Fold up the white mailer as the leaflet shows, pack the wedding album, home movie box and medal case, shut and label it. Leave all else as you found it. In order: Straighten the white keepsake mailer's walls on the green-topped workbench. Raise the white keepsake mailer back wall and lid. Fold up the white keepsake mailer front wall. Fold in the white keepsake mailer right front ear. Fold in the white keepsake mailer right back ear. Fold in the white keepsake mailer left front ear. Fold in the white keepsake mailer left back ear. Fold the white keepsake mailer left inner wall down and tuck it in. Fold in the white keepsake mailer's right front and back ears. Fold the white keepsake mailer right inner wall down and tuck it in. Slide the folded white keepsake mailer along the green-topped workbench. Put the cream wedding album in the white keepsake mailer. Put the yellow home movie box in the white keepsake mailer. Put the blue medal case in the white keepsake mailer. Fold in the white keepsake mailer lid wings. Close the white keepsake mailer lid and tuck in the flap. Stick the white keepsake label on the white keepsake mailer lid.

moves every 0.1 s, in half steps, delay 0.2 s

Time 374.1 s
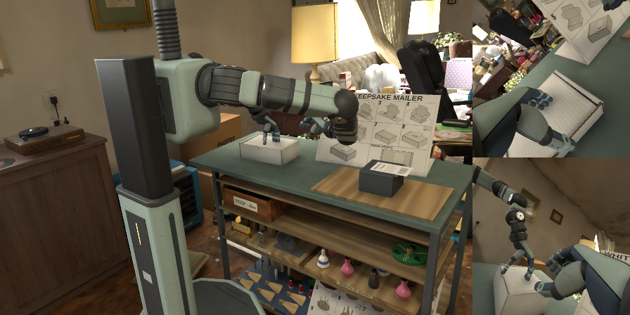C520 R556597580436557551501434575031t513518605i518561605m504561605r490563602e563553483 L527616610501597476431483429074t512504604i518417605m503418604r490417602e452531622

R498492477517478474500
R500494476517478474500 Lm499496502
R500492479517478474500
R500494479515478472500
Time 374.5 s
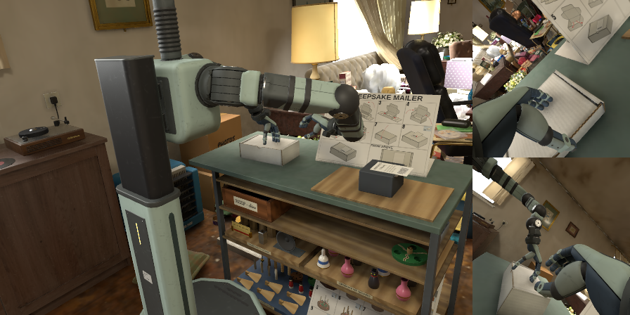C520 R556596575439563548478428566031t513517605i518561605m504561605r490563602e564551484 L527616610501597476431483429074t512504604i518417605m504418604r490417602e452531622

R500494479514478474500
R501494480514478477500 Lm499495501
R499496487508486485500
R497498497503496494500
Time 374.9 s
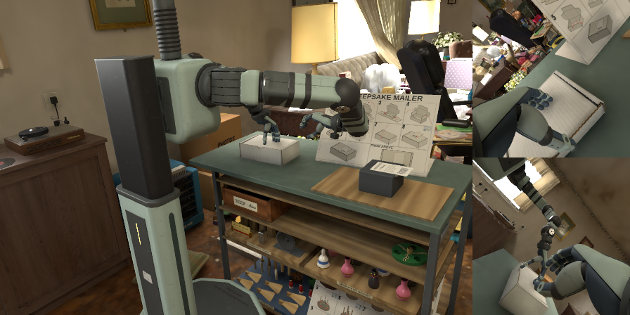C520 R557595570444569547454428552031t513517605i518561605m504561605r490563602e564547485 L527615610501597477431484429074t512504604i518417605m503418605r490417602e452531622

hold
Lm499494501
L493512498t500498500i500503500m500500501r500503500
L493494498t500495500i500507500m500505500r500506500
L496472498t500492500i500509500m500509500r500509500
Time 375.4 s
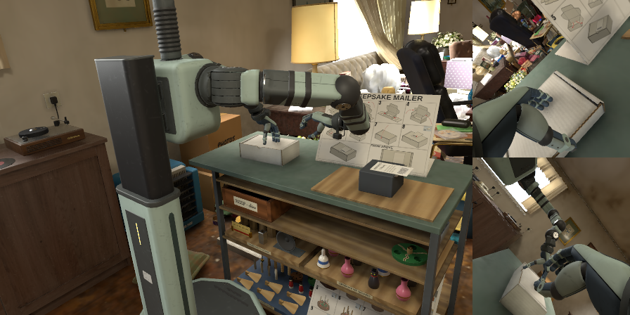C520 R557595569446570546446429546031t513517605i518561605m504561605r490563602e565545485 L527615610501597477431484429074t512504604i518417605m503418605r490417602e452531622

L499452499t500490500i500510500m500512500r500510500
L494444500499502501500t500489500i500506500m500511500r500511500e487474504
L482452510501514501500t500495500i500506500m500505500r500505500
L472464523501526501500t500496500i500505500m500504500r500504500
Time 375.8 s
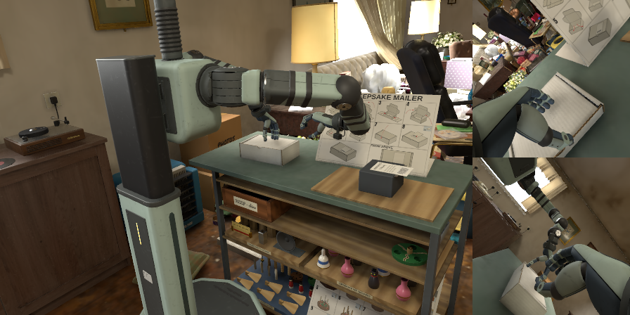C520 R557595569446570546447429546031t513517605i518561605m504561605r490563602e565545485 L527611610499597475431481430057t512496605i518427605m503426605r490426602e452527622

L467468530503534503500t500496500
L464468532501534504500t501492499i500504500m500503499
L465468529501534504500t501500500i500501500m500501500
L466470528503534503500t500498500i500502500m500501500
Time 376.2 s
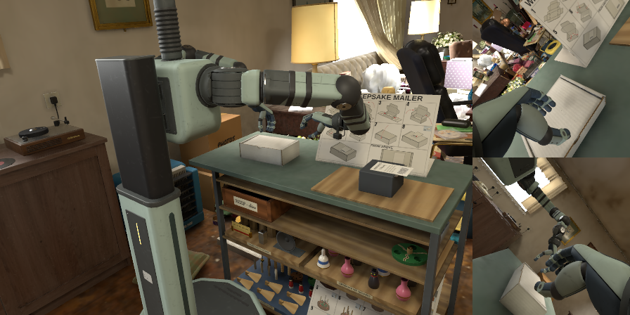C520 R557595569446570546447429546031t513517605i518561605m504561605r490563602e565545485 L523603613495597476423481439044t512490605i518433605m504433605r490432602e444522625

L466470528503534503500t500502500i500499500
L465468529503534503500
L465468529503534503500
L466470528504534504500m500499500
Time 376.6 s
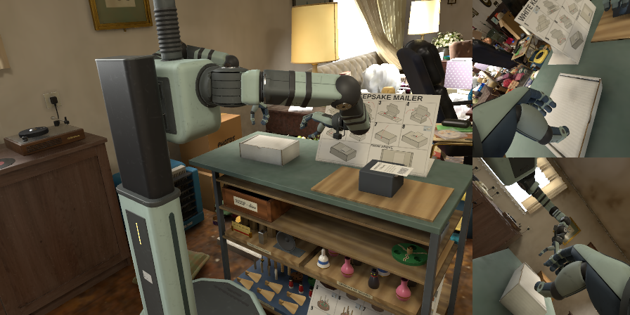C520 R557595569446570546447429546031t513517605i518561605m504561605r490563602e565545485 L514596620486597481409480463038t513486604i518436605m504435605r490433602e435517628

L466470528504534504500
L466468528501534504500
L466468528501534504500
L468472527503532503500e487488498
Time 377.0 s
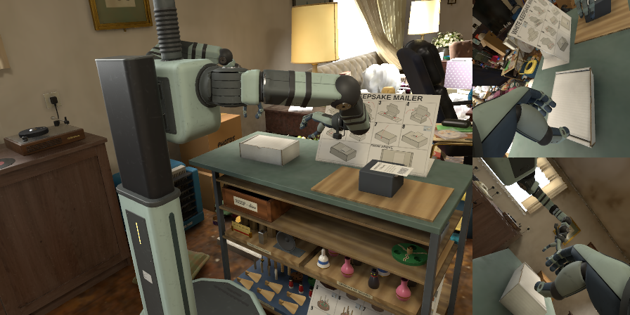C520 R557595569446570546447429546031t513517605i518561605m504561605r490563602e565545485 L507589627479597489403478487040t513487604i518434605m504434605r490433602e428513628

L479482516501520501500e494498500
L491492505
hold
hold
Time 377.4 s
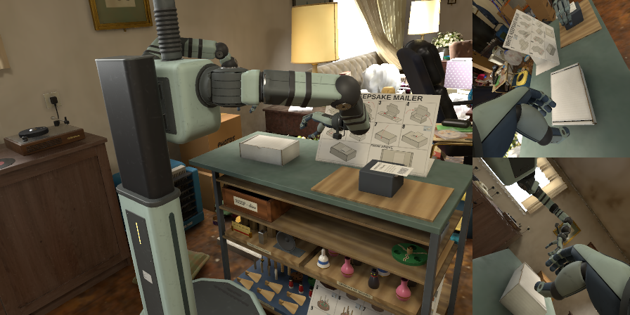C520 R557595569446570546447429546031t513517605i518561605m504561605r490563602e565545485 L501583632476597495403476508041t513487604i518434605m504434605r490433602e425510628

hold
B500496500
B500488500
B501479500
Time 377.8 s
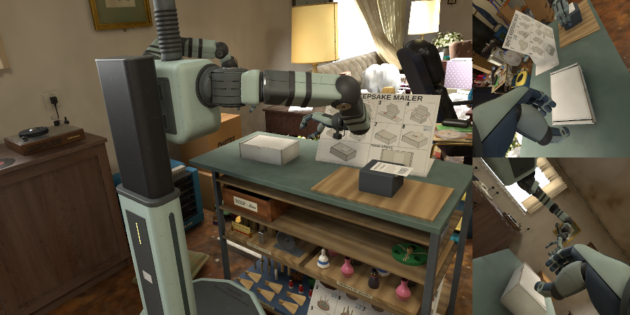C520 R557595569446570546447429546031t513517605i518561605m504561605r490563602e565545485 L501583632476597495403476508041t513487604i518434605m504434605r490433602e425510628

B501470500
B501463501
B501455501
L499498496 B502450500
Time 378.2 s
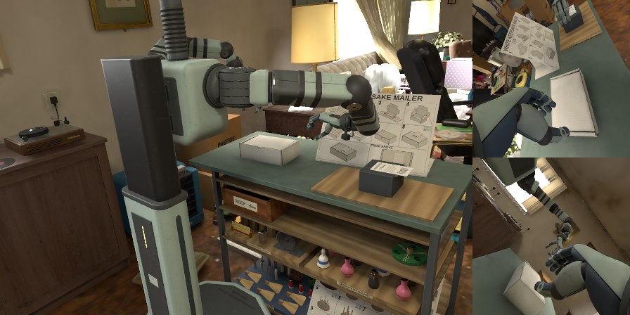C520 R564595563446571546447429546031t513517605i518561605m504561605r490563602e571545480 L509583626476597494403476508041t513487604i518434605m504434605r490433602e431510623

B502444500
B502440501
B502436501
B502435500
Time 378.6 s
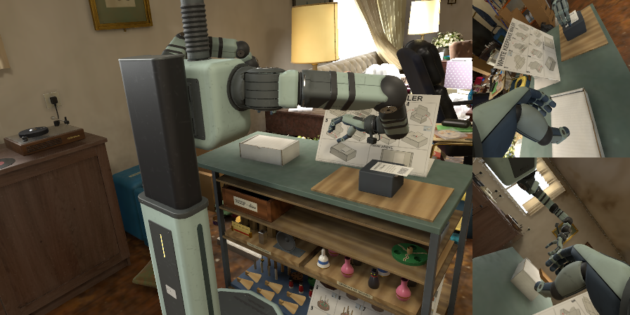C520 R581595549446571546446429546031t513517605i518561605m504561605r490563602e587545466 L525583612476597494403476508041t513487604i518434605m504434605r490433602e447510609

B502433500
B502435501
B502437501
B502439501
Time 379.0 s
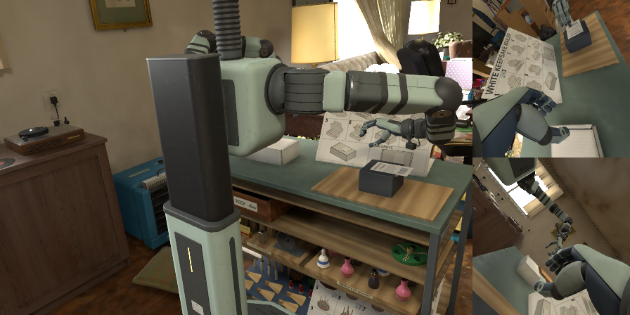C520 R603595530446570546447429546031t513517605i518561605m504561605r490563602e608545448 L547583593476597494403476507041t513487604i518434605m504434605r490433602e468510591

B501442500
B501447500
B501454500
B502461501
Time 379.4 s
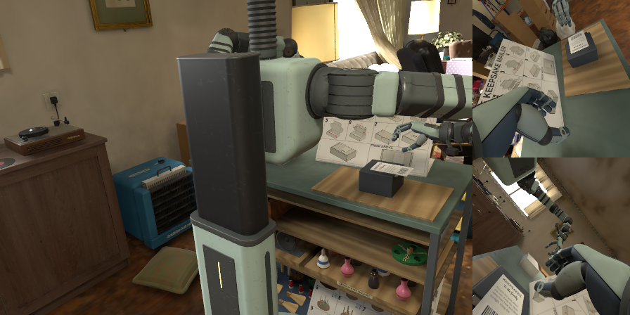C520 R622595513446570546447429546031t513517605i518561605m504561605r490563602e628545432 L567583576475597494403476507041t513487604i518434605m504434605r490433602e487510573

B501468501
B501476500
B500484500
hold
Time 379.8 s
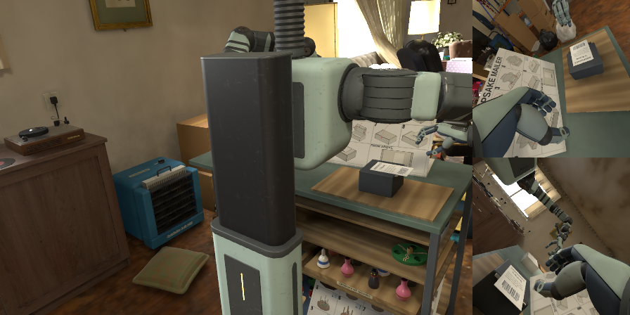C520 R635595503446570546446429546031t513517605i518561605m504561605r490563602e642545421 L579583566475597494403476507041t513487604i518434605m504434605r490433602e500510562

hold
hold
hold
hold
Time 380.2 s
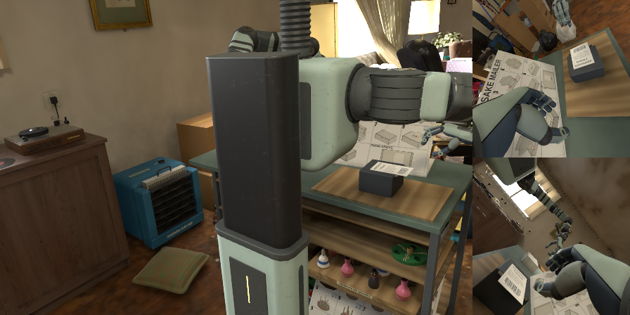C520 R636595502446571546446429546031t513517605i518561605m504561605r490563602e645545418 L580583564476597494403476507041t513487604i518434605m504434605r490433602e503510560

hold
hold
hold
hold
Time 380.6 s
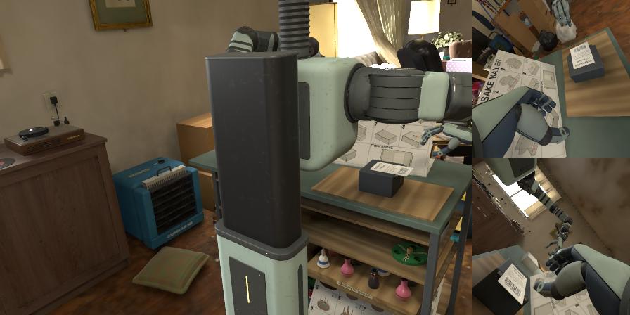C520 R636595502446570546446429546031t513517605i518561605m504561605r490563602e645545418 L580583564476597494403476507041t513487604i518434605m504434605r490433602e504510560

R496520498508500509500
R495544494515500516500
R493562493517500519500
R490564498519500521500
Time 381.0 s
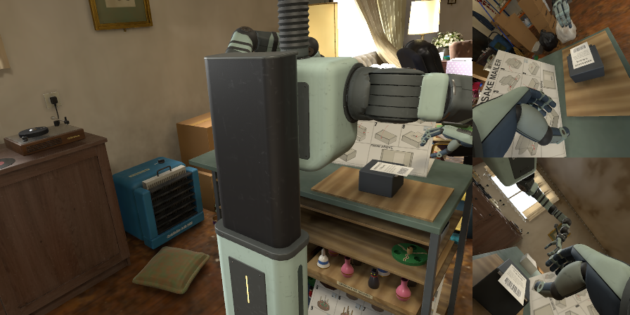C520 R636596502444568548448427544031t513517605i518561605m504561605r490563602e644549418 L580583565476597494403476507041t513487604i518434605m504434605r490433602e504510560

R481570506516500521500
R477566513515502516500
R481542509509502510500
R491514502
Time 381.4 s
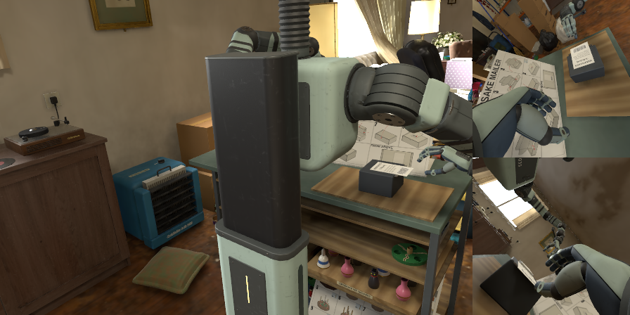C520 R634611502434551556461414533031t513517605i518561605m504561605r490563602e636572423 L580583564476597494403476507041t513487604i518434605m504434605r490433602e504510560

hold
hold
hold
hold
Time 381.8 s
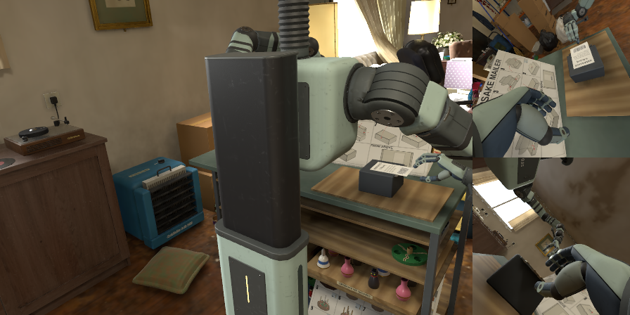C520 R632615503433547558465412531031t513517605i518561605m504561605r490563602e631579427 L580583564476597494403476507041t513487604i518434605m504434605r490433602e504510560

R499496499
hold
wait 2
R482500510
R469502522
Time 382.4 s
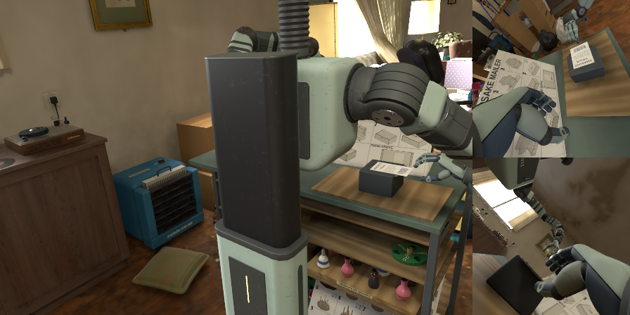C520 R633615503433547558464412531031t513517605i518561605m504561605r490563602e631578427 L580583565476597494403476507041t513487604i518434605m504434605r490433602e504510560

R463502528
R466502525
R476502516
hold
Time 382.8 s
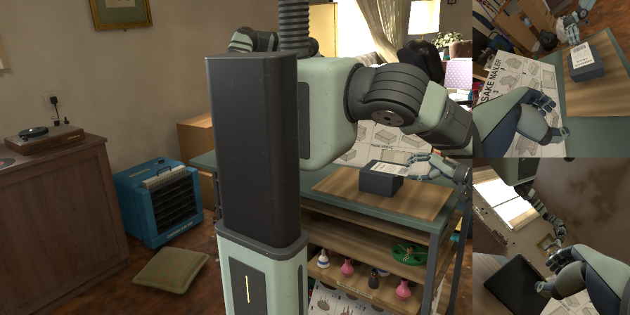C520 R628616507433547558464412531031t513517605i518561605m504561605r490563602e631578428 L580583565476597494403476507041t513487604i518434605m504434605r490433602e504510560

hold
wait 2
Rt500503500i500499500m500498500r500498500
Rt500506500i500495500m500495500r500495500
hold
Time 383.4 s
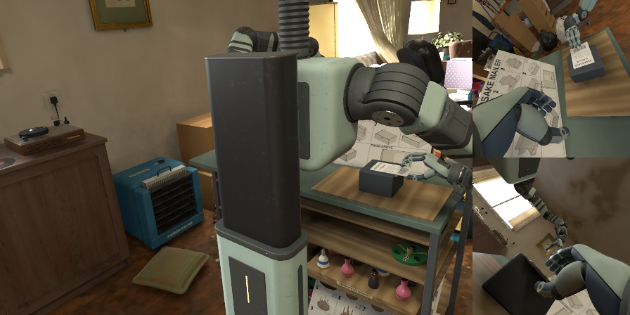C520 R625616509433547558464412531031t513517605i518561605m504561605r490563602e631578429 L580583565476597494403476507041t513487604i518434605m504434605r490433602e504510560

Rt500505500i500495500m500495500r500495500
Rt500505500i500495500m500495500r500495500
Rt500504500i500495500m500495500r500495500
Rt500505500i500495500m500495500r500495500
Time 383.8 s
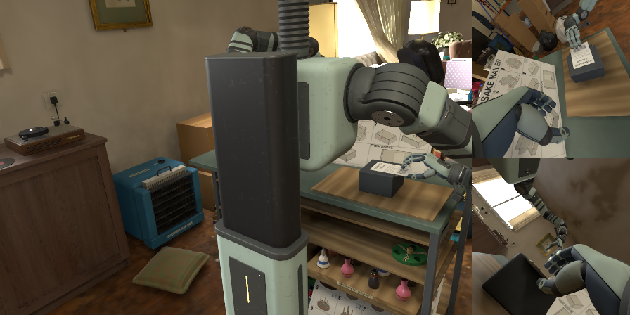C520 R625616509433547558464412531019t513524605i518556605m504556605r490557602e631578429 L580583565476597494403476507041t513487604i518434605m504434605r490433602e504510560

Rt500505500i500495500m500495500r500495500
Rt500505500i500495500m500495500r500495500
Rt500505500i500495500m500495500r500495500
Rt499505500i500495500m500495500r500495500
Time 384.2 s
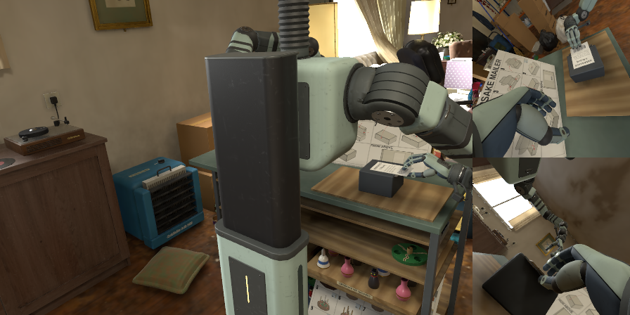C520 R625616509433547558464412531007t513530605i518549605m504549605r490550602e631578429 L580583565476597494403476507041t513487604i518434605m504434605r490433602e504510560

Rt499505500i500495500m500495500r500495500
Rt500505498i499498499m500499499r500494500
R497498500t501512495i499495497m500497497
Rt502517492i499492496m500496497r500497498
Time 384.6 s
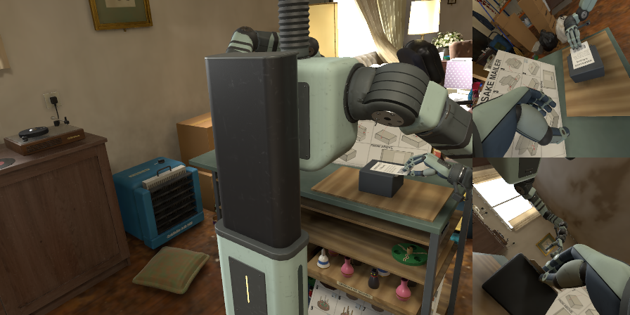C520 R625616509433547558464412531000t513533606i518546606m504546606r490545602e631578429 L580583564476597494403476507041t513487604i518434605m504434605r490433602e504510560

Rr500496498
Ri500491497m500495498
hold
Rr501496498
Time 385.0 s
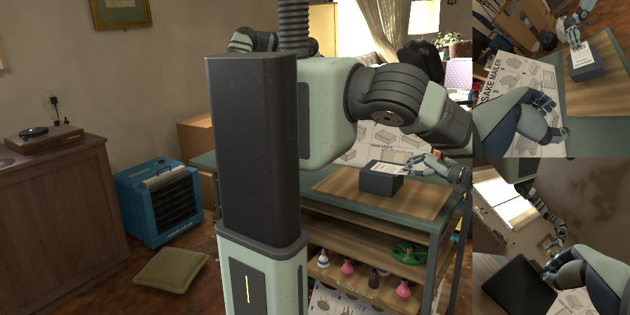C520 R625616509433547558464412531000t513535604i517545605m503545605r489544603e631578429 L580583565476597494403476507041t513487604i518434605m504434605r490433602e504510560

Rr501496498
hold
R499498499
R500486497
R503472495
R505464493
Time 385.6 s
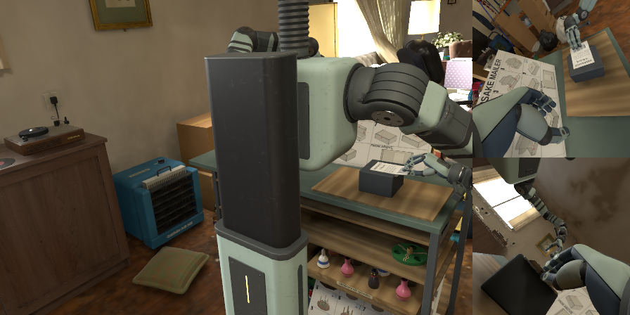C520 R625616509433547558464412531000t513535604i519544605m503545605r489543602e631578429 L580583565476597494403476507041t513487604i518434605m504434605r490433602e504510560

R505456493
R502428496495500494500
R500400497491500490500
R502388496488500487500
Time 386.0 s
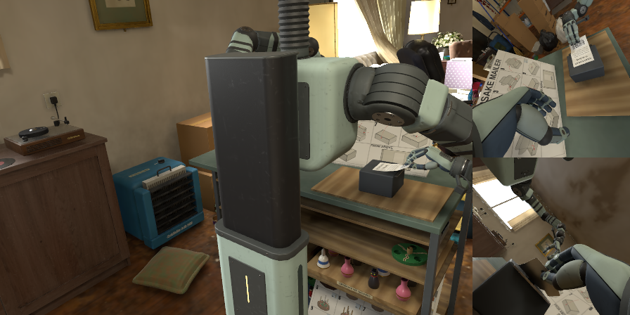C520 R626610509433547557464412531000t513536604i519544605m503544605r490540601e635573425 L580583565476597494403476507041t513487604i518434605m504434605r490433602e504510560

R500394497488500487500
R499432499i498491496
R497476497
R499496499
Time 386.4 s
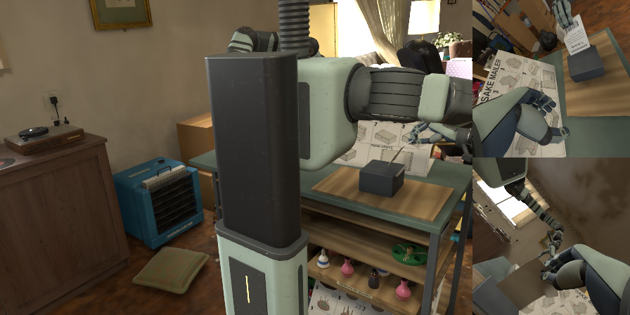C520 R627587508438558553456418538000t513536604i519544605m503544605r490539601e644549418 L580583564476597494403476507041t513487604i518434605m504434605r490433602e504510560

hold
R497498503500502500500 L496500504
R486498518499514499500e499496496 L478506530500504500500
R478496536499528499500e501490489 L458514559500506500500
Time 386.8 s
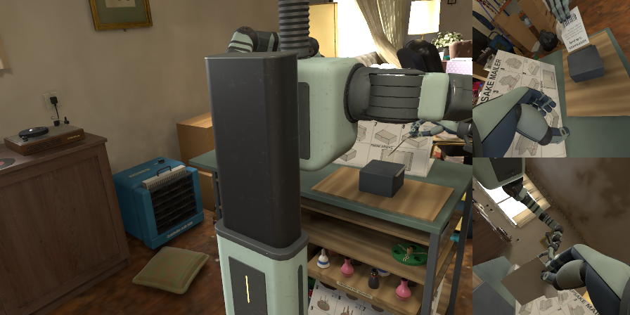C520 R627584508438559553456419538000t513536604i517544605m503544605r490539601e644547417 L580583565476597494403476507041t513487604i518434605m504434605r490433602e504510560

R473496545497536500500 L449518575500506500500
R473496548497538500500t502513495 L452518572500506500500
R473498545496536498500 L471510542
R475498544496536498500 L488502513
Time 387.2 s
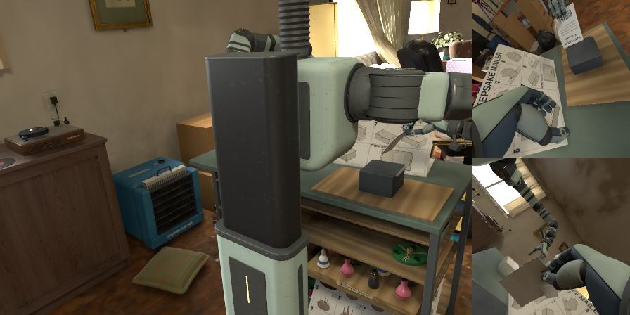C520 R624584515448559562463420546000t513536604i517544605m503544605r490539601e645545415 L574586575475597495403476510041t513487604i518434605m504434605r490433602e500512561

R476496545499536499500
R476496545499536499500
R475498547497536500500 L499500499500502500500
R475498547497536500500 L499500499
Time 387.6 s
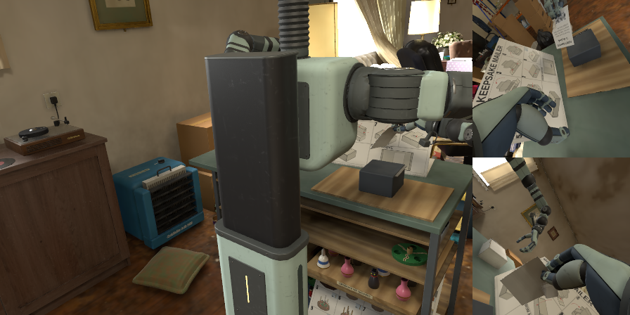C520 R619584525467562571476421557000t513536604i517544605m503544605r490539601e645544416 L570587581475597496404476512041t513487604i518434605m504434605r490433602e499513561

R473498548499538499500
R473496548497538497500
R475498547496536498500
R475496547497536500500
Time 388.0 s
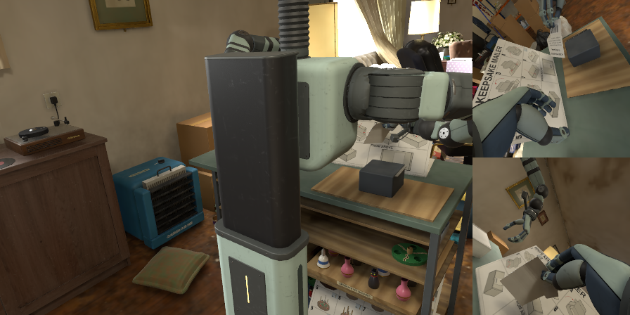C520 R615584535484563576490422562000t513536604i517544605m503544605r490539601e644546424 L570587581475597496404476513041t513487604i518434605m504434605r490433602e499513561

R475498547497536500500
R476496548499536499500e470536578
R476498548497536497500e461540583
R475498547496536498500
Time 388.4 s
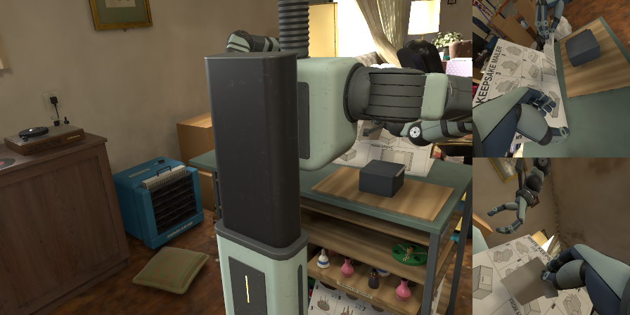C520 R610584547507565576509424564000t513536604i517544605m503544605r490539601e641551438 L570587581475597496404476513041t513487604i518434605m504434605r490433602e499513561

R476496548497538500500
R478496544499534499500
R483498526499522499500
Rt501512495i499490495
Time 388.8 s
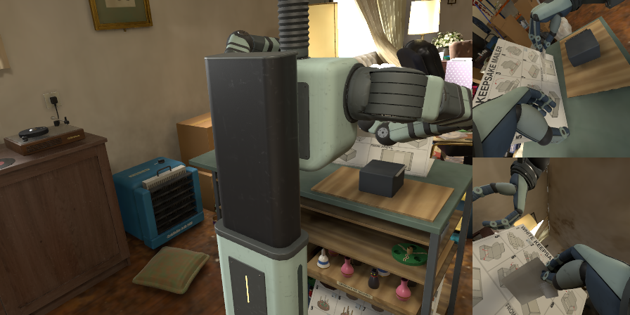C520 R606583557527567569525425562000t513536604i517544605m503544605r490539601e632558457 L570587581475597496404476513041t513487604i518434605m504434605r490433602e499513561

R502498496
hold
hold
hold
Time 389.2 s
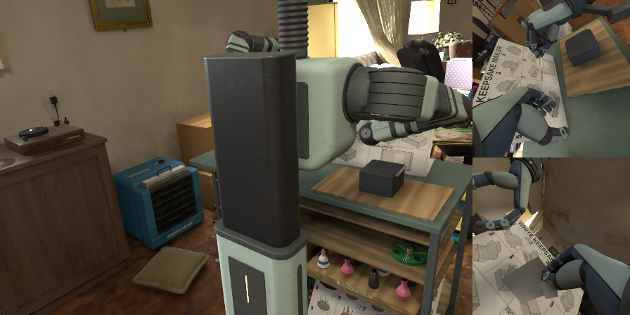C520 R604583561534567566531426560000t512536604i516544605m503544605r490539601e626558464 L570587581475597496404476513041t513487604i518434605m504434605r490433602e499513561

hold
R499500496
hold
hold
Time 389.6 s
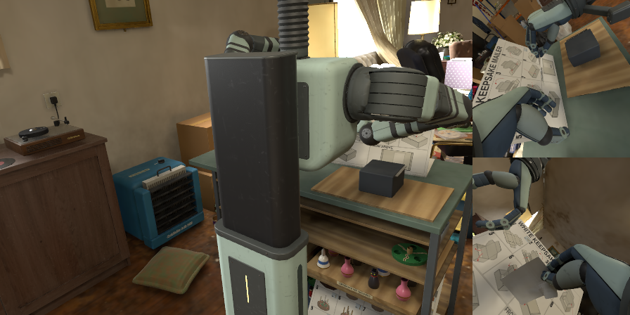C520 R604583561534567566531426560000t512536604i516544605m503544605r490539601e626558464 L570587581475597496404476513041t513487604i518434605m504434605r490433602e499513561

hold
B500502499
B498507498
B496515496
